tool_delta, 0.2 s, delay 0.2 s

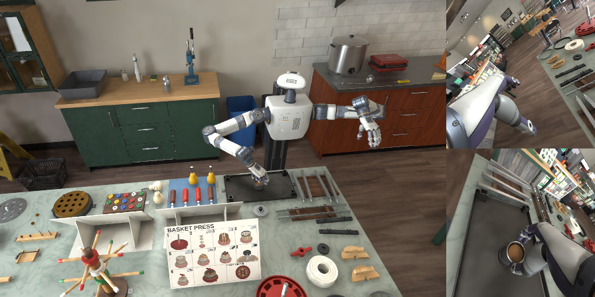R 194 1208 1198, 1 100 1, 91 0 -42, 53, tips 15 12 124, 23 81 125, 6 81 125, -10 41 63, -21 39 57. L 767 922 1203, 5 97 -26, -17 26 95, 96, tips 15 12 123, 21 -106 124, 4 -106 125, -13 -107 122, -28 -104 102. Base. Camera 1274, -2 62 78, 100 3 0

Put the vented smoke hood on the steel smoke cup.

R492504481500500500499t500501500i500501500m500500500r500500502l500500502
